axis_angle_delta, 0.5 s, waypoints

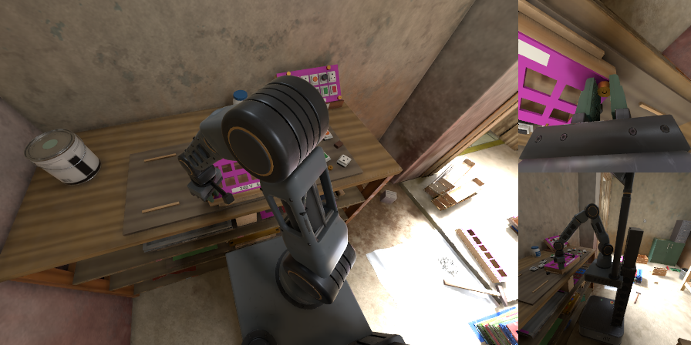R 373 202 77, 0 0 -100, -68 73 0, 17. Base. Camera 9 145 677, 55 -17 -82, -30 -96 0

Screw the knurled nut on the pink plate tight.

position: 0.0 0.0 0.0; rotation: 0.93 -0.30 0.22 0.5; gripper: 3.2
base: 0.0 0.0 0.0
